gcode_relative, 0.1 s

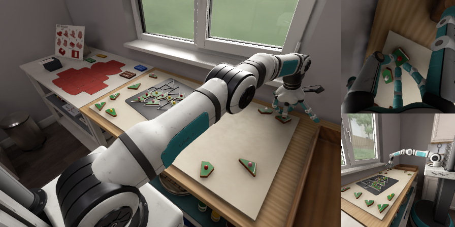R 849 -182 68, 21 -13 -97, -83 50 -25, 24, tips 0 -20 147, 112 -36 130, 12 16 146, -11 16 146, -113 -37 129. Base. Camera 44 -211 613, 56 53 -63, 64 -76 -7

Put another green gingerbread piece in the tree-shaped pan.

G91 G1 X0.5 Y-0.1 Z-6.9 A0.0 B0.0 C0.0 S18.7
M100 (thumb) 0.0 1.5 -1.0
M100 (index) -2.1 1.1 2.1
M100 (middle) -0.2 -1.3 0.0
M100 (ring) 1.1 -1.2 0.0
M100 (little) 3.0 1.0 3.0
